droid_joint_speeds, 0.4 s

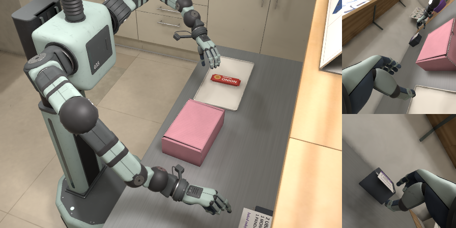R joints 109 35 12 85 -30 40 -50, 679 -319 918, 65 1 -76, 76 0 65, 28, tips 13 10 104, 13 66 105, 5 37 63, -9 34 56. L joints 136 91 40 128 26 -2 -94, 456 241 993, 32 -28 -91, -68 59 -42, 62, tips 13 -2 105, 18 -76 105, 3 -77 105, -11 -77 102. Torso joints 729. Base. Camera 752 -837 1779, -28 67 -69, 92 38 -1

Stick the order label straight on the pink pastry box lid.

[-0.30, -0.19, 0.18, -0.49, 0.19, -0.13, 0.23, 0.81, 0.000, 0.005, -0.001, 0.000, -0.012, -0.001, -0.001, 0.000, -0.003, -0.001, 0.000, -0.002, 0.00, 0.00, 0.00, 0.00, 0.00, 0.00, 0.00, 0.23, 0.000, 0.000, 0.000, 0.000, 0.000, 0.000, 0.000, 0.000, 0.000, 0.000, 0.000, 0.000, 0.000, 0.000, 0.000, 0.000]
